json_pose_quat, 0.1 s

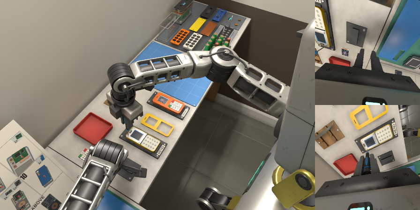R 499 37 110, 0 0 -100, -100 6 0, 16. L 428 177 60, 20 -7 -98, -22 97 -11, 20. Base. Camera 159 307 759, 38 -48 -79, -76 -65 3
{"right": {"position": [0.499, 0.037, 0.110], "rotation": [0.000, 0.684, -0.729, 0.000], "gripper": 0.016}, "left": {"position": [0.428, 0.177, 0.060], "rotation": [0.094, -0.114, 0.988, -0.045], "gripper": 0.020}, "base": [0.000, 0.000, 0.000]}

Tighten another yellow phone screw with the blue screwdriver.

{"right": {"position": [0.501, 0.036, 0.111], "rotation": [0.000, 0.843, -0.538, 0.000], "gripper": 0.000}, "left": {"position": [0.428, 0.177, 0.061]}}
